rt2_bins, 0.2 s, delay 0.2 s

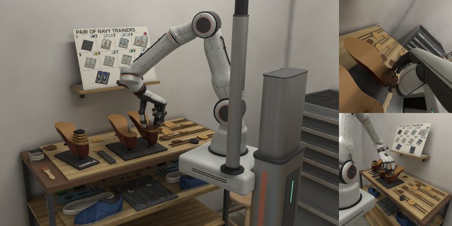R 485 32 148, 1 -1 -100, -14 -99 1, 48, tips 21 31 177, 33 99 178, 9 102 178, -14 58 89, -31 56 81. Base. Camera -719 1252 717, 64 -72 -29, -75 -67 0

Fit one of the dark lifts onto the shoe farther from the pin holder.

0 128 128 128 128 128 128 159 128 128 128 128 128 128 128 128 128 128 127 129 128 128 129 128 128 128
